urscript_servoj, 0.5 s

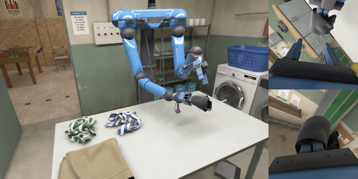R joints -26 18 69 152 -13 166, 683 105 1047, 84 52 15, -31 68 -66, 8. L joints -5 16 125 5 -89 48, 616 145 1152, 78 -16 -61, -34 70 -63, 62. Torso joints 737. Base. Camera 1395 -415 1476, -91 16 -39, 19 98 -3
servoj([-0.4557, 0.3140, 1.2088, 2.6594, -0.2194, 2.8937]) # right
rq_move(233) # right
servoj([-0.0950, 0.2844, 2.1846, 0.0892, -1.5557, 0.8371]) # left
rq_move(88) # left
set_torso([0.737])
set_base([0.000, 0.000, 0.0000])

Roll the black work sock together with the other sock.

servoj([-0.4551, 0.3150, 1.2067, 2.6577, -0.2207, 2.8970]) # right
rq_move(254) # right
servoj([-0.1531, 0.5458, 1.9147, -0.0115, -1.8549, 0.7586]) # left
rq_move(64) # left
set_base([0.000, 0.000, 0.0002])
